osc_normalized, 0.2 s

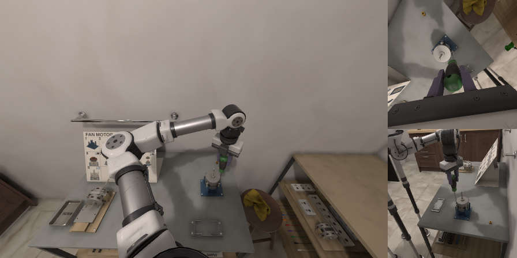R 592 -235 271, 0 0 -100, -74 -68 0, 33. Base. Camera 255 -20 714, 79 -19 -58, -23 -97 0

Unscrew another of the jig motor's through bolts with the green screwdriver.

[0.006, -0.001, 0.000, 0.002, -0.002, 0.719, 0.57, 0.000, 0.000, 0.000]
